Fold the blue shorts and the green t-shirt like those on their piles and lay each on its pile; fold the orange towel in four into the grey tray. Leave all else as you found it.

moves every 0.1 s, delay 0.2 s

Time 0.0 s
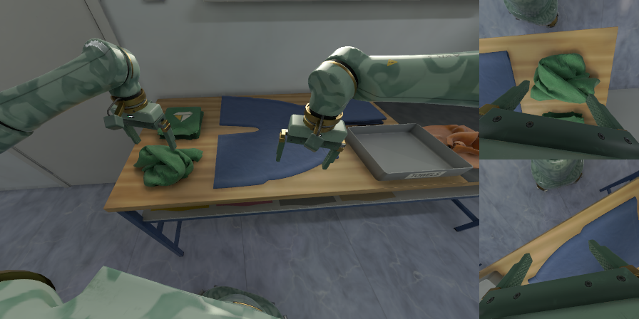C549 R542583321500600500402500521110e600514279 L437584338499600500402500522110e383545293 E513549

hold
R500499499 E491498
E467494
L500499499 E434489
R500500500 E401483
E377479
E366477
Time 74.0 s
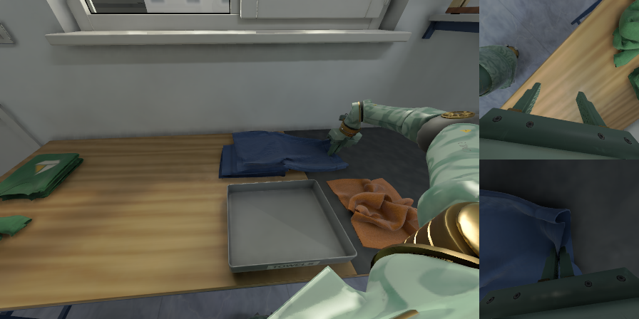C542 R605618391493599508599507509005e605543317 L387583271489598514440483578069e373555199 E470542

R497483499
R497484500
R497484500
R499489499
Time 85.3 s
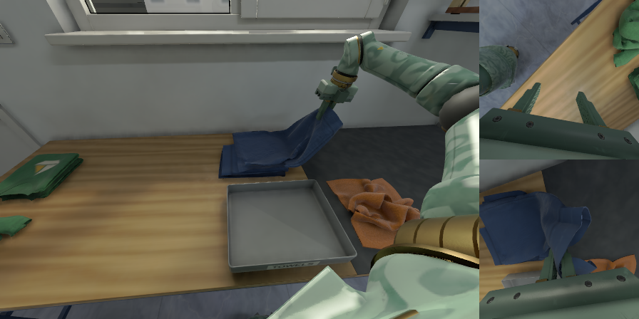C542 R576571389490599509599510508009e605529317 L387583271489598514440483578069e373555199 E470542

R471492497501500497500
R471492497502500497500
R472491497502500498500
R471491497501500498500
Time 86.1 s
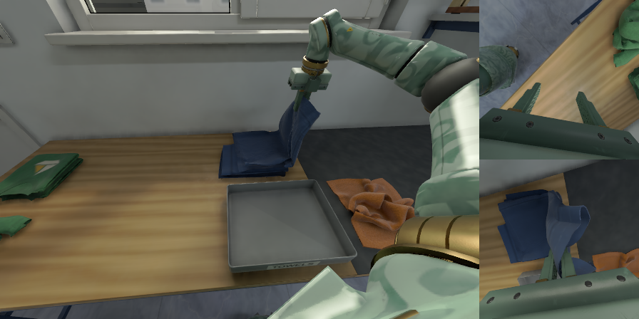C542 R551562387498599513600501508009e595522323 L387583271489598514440483578069e373555199 E470542

R472510497501500495500
R472511497501500495500
R472510497500501496500
R472510497500501496500
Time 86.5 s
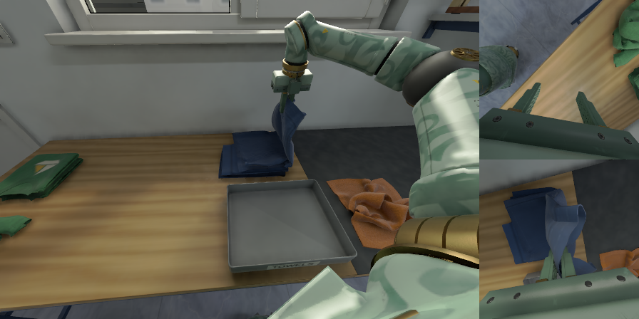C542 R539564386504599514600495508009e587520326 L387583271489598514440483578069e373555199 E470542

R472510497501500496500
R472511498501500495500
R475514498500500495500
R478517498500500496500
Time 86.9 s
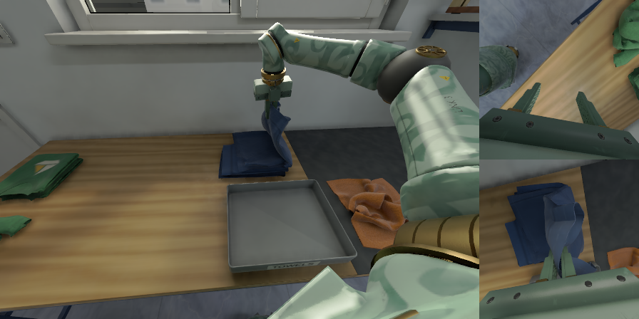C542 R527569385510598515599489507009e577520330 L387583271489598514440483578069e373555199 E470542

R479519497501500496500
R479519497501500495500
R480518498501501495500
R480519498501501496500
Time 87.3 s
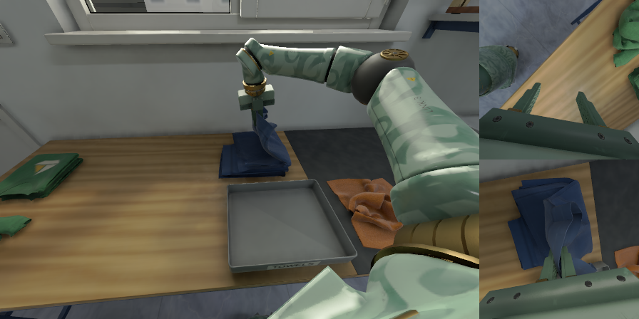C542 R517576384517597515598482507009e566522333 L387583271489598514440483578069e373555199 E470542

R479519498501500496500
R480519498500500495500
R484521498500500495500
R488524499501500496500
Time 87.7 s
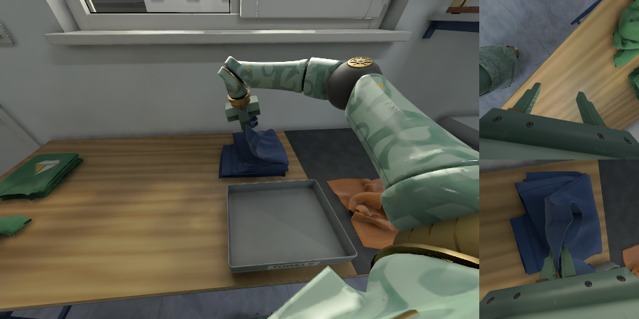C542 R508585384524596516597475506009e555525335 L387583271489598514440483578069e373555199 E470542

R491526499501500496500
R492525499501500496500
R491525499501500495500
R491523499501501495500
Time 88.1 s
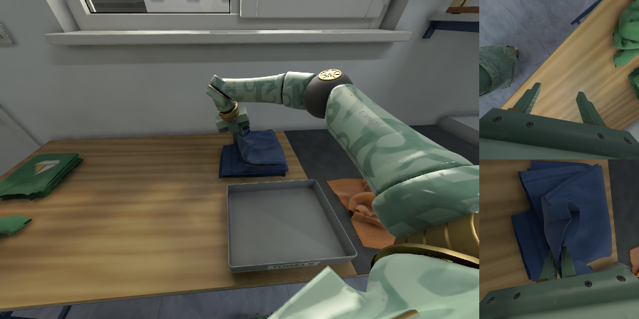C542 R502595383530594516595468506009e545531335 L387583271489598514440483578069e373555199 E470542

R494515499
hold
hold
hold
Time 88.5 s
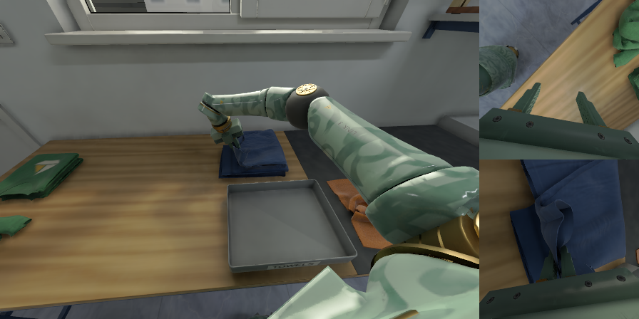C542 R499605383536592517593462505009e537537334 L387583271489598514440483578069e374555199 E470542

hold
hold
hold
hold
hold
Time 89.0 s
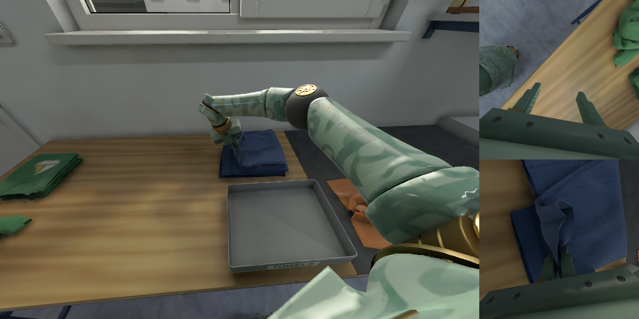C542 R498605383536592517593463505009e537537334 L387583271489598514440483578069e373555199 E470542

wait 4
R499502499
R498504499
R498505498
R497504498500500500510
R495503498499499503506
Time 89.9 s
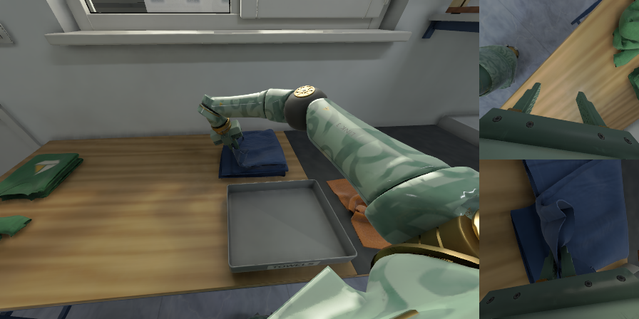C542 R498606383536592517593463505009e537537334 L387583271489598514440483578069e373555199 E470542

R494500499499499507513
R493499499499500509500
R493498499500500509522
R492499499500499508500
